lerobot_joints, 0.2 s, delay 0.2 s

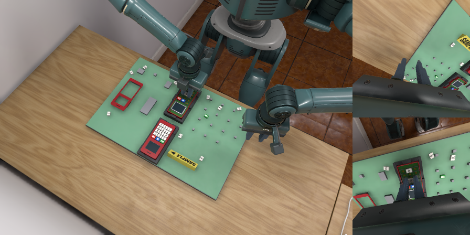R joints 103 22 -118 116 -89 64 91, 356 -58 61, 0 0 -100, 0 100 0, 14. L joints 95 51 -100 113 -90 83 -98, 419 203 114, 0 0 -100, 34 -94 0, 27. Torso joints 418. Base. Camera 791 139 838, -39 -21 -90, -49 87 1
{"right_j1.pos": 102.6, "right_j2.pos": 22.0, "right_j3.pos": -117.7, "right_j4.pos": 115.8, "right_j5.pos": -88.9, "right_j6.pos": 64.5, "right_j7.pos": 90.9, "right_grip.pos": 12, "left_j1.pos": 94.8, "left_j2.pos": 50.8, "left_j3.pos": -99.8, "left_j4.pos": 113.0, "left_j5.pos": -89.7, "left_j6.pos": 83.3, "left_j7.pos": -98.2, "left_grip.pos": 24, "t1.pos": 417.8, "forward.pos": 0.0, "left.pos": 0.0, "turn_left.pos": 0.0}

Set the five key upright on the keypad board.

{"right_j1.pos": 102.2, "right_j2.pos": 21.9, "right_j3.pos": -117.9, "right_j4.pos": 115.6, "right_j5.pos": -89.3, "right_j6.pos": 64.3, "right_j7.pos": 90.8, "right_grip.pos": 10, "left_j1.pos": 94.8, "left_j2.pos": 50.8, "left_j3.pos": -99.8, "left_j4.pos": 113.0, "left_j5.pos": -89.7, "left_j6.pos": 83.3, "left_j7.pos": -98.2, "left_grip.pos": 24, "t1.pos": 417.8, "forward.pos": -0.2, "left.pos": 0.0, "turn_left.pos": 0.0}
